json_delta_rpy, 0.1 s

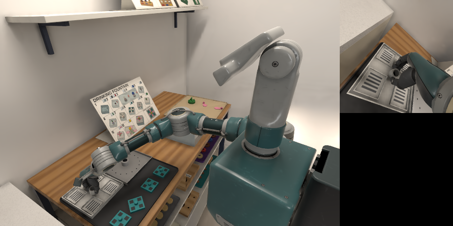R 589 215 907, -1 0 -100, 98 22 -1, 25, tips 15 28 124, 24 67 125, 6 68 125, -10 40 64, -21 39 57. Base. Camera -43 392 1565, 61 -63 -48, -73 -68 -3

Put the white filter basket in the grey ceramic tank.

{"arm": {"grip": 0.10, "index": {"index_x": -0.3, "index_y": -1.1, "index_z": -0.8}, "ring": {"ring_x": 0.0, "ring_y": -0.1, "ring_z": -1.0}, "little": {"little_x": 0.4, "little_y": 0.3, "little_z": -0.9}}}
